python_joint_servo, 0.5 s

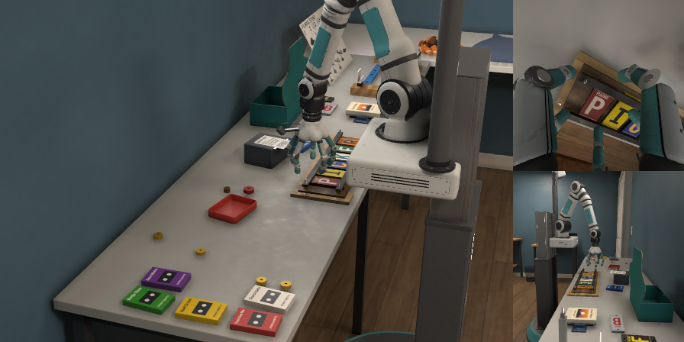R joints 28 22 138 -2 20 88, 360 -163 94, -1 -1 -100, -41 -91 1, 105, tips 0 -65 147, 56 -18 147, 35 48 147, -34 46 147, -55 -18 147. Torso joints 733. Base. Camera -228 1961 1078, 31 -85 -42, -94 -34 -1
arm.servo_j([0.490, 0.379, 2.417, -0.036, 0.345, 1.540])
arm.gripper.move(0.105)
arm.move_thumb(0.000, -0.065, 0.147)
arm.move_index(0.056, -0.018, 0.147)
arm.move_middle(0.035, 0.048, 0.147)
arm.move_ring(-0.034, 0.046, 0.147)
arm.move_little(-0.055, -0.018, 0.147)
torso.move(0.733)
base.move(0.000, 0.000, 0.000)

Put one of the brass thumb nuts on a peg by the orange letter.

arm.servo_j([0.108, 0.412, 2.382, -0.005, 0.347, 1.172])
arm.gripper.move(0.067)
arm.move_thumb(0.000, -0.048, 0.147)
arm.move_index(0.035, -0.011, 0.147)
arm.move_middle(0.023, 0.030, 0.147)
arm.move_ring(-0.021, 0.028, 0.147)
arm.move_little(-0.033, -0.011, 0.147)
